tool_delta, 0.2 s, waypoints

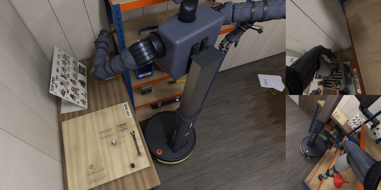R 570 893 964, 0 100 0, -88 0 -47, 96, tips 15 -12 123, 21 106 124, 4 106 125, -13 107 122, -28 104 102. L -332 949 1062, 1 100 0, 65 -1 -76, 29, tips 15 -25 124, 24 -69 126, 6 -68 125, -10 -40 66, -21 -39 60. Base. Camera 1135, -3 83 55, 100 4 0

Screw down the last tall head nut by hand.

R500500500t500500500i500500500m500500500r500500500 L499500501500500500499t500499500i500501500m500501500r500500500l500500500 B500500500
